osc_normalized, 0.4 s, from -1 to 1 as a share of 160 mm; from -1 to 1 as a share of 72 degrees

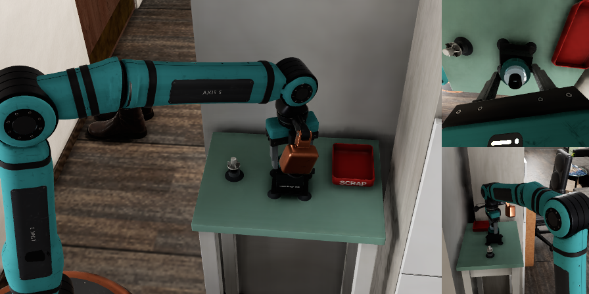R 700 0 82, 0 0 -100, 99 -12 0, 68. Camera 255 -959 1065, 21 72 -66, 94 -32 -6

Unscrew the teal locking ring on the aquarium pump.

[0.003, 0.000, -0.002, -0.002, 0.001, 0.015, 0.15]
